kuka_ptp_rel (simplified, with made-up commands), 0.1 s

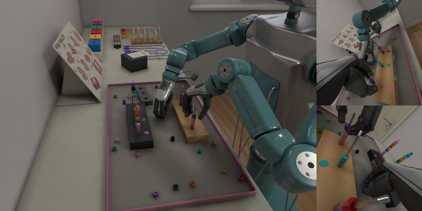R joints 68 33 -64 111 50 -70 24, 516 -53 21, 0 0 -100, 71 71 1, 9, tips 15 36 124, 24 59 125, 6 61 125. L joints 67 38 -51 132 60 -86 28, 433 78 103, 0 0 -100, -64 77 0, 27, tips 15 -26 124, 24 -68 125, 6 -68 125. Torso joints 205. Base. Camera 686 693 547, -17 -83 -54, -98 18 3

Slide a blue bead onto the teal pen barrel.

R: GRIP(0.0)
L: PTP_REL {A1 1.06, A2 -0.32, A3 0.57, A4 -0.13, A5 1.13, A6 -0.84, A7 0.27}
